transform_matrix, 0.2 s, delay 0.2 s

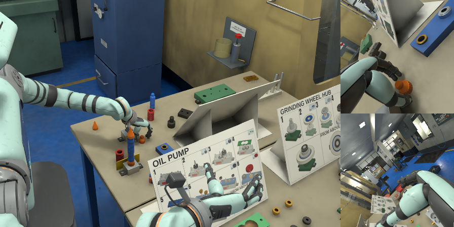R 455 -358 1327, 58 81 -7, 81 -59 -7, 81, tips 13 -10 103, 18 89 104, 3 90 105. L 492 294 884, -1 0 -100, -98 -21 1, 41, tips 13 -12 105, 20 -66 106, 5 -66 105. Base. Camera 148 -716 1788, 34 74 -59, 92 -38 6
right matrix: 0.094 0.807 0.583 0.455 0.015 -0.586 0.810 -0.358 0.995 -0.068 -0.067 1.327; gripper: 0.081; thumb: 0.013 -0.010 0.103; index: 0.018 0.089 0.104; middle: 0.003 0.090 0.105
left matrix: 0.211 -0.977 -0.006 0.492 -0.977 -0.211 -0.001 0.294 0.000 0.006 -1.000 0.884; gripper: 0.041; thumb: 0.013 -0.012 0.105; index: 0.020 -0.066 0.106; middle: 0.005 -0.066 0.105
base: 0.000 0.000 0.000

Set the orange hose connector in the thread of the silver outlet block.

left matrix: 0.211 -0.978 -0.004 0.492 -0.978 -0.211 0.000 0.294 -0.001 0.004 -1.000 0.875; gripper: 0.040; thumb: 0.013 -0.015 0.105; index: 0.020 -0.064 0.106; middle: 0.005 -0.064 0.105
